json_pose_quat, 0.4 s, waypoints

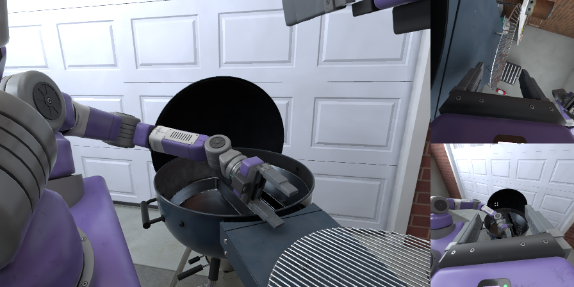R 380 -197 1099, 21 97 -9, 96 -19 20, 94. L 470 -26 737, 17 -94 -28, 12 -27 96, 78. Camera 115 -429 1050, 43 85 -31, 89 -46 -3
{"right": {"position": [0.380, -0.197, 1.099], "rotation": [0.369, -0.525, -0.521, -0.564], "gripper": 0.094}, "left": {"position": [0.470, -0.026, 0.737], "rotation": [0.598, 0.795, 0.099, 0.031], "gripper": 0.078}}

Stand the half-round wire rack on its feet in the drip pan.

{"left": {"position": [0.467, -0.099, 0.724], "rotation": [0.635, 0.771, 0.039, 0.033]}}
